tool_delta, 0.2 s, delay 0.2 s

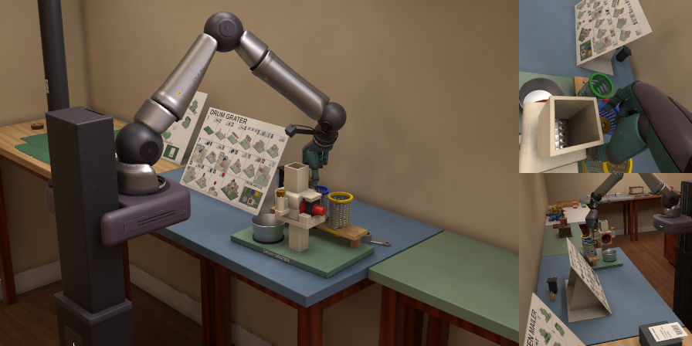R 144 665 1891, -1 100 0, -22 0 98, 36, tips 15 12 125, 15 82 126, 7 44 74, -10 40 66, -21 39 59. Base. Camera 1759, 0 32 95, 100 0 0

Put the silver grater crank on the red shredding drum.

R504485446500500500501t500499500i500500500m500500500r500500500l500500500 B500500500
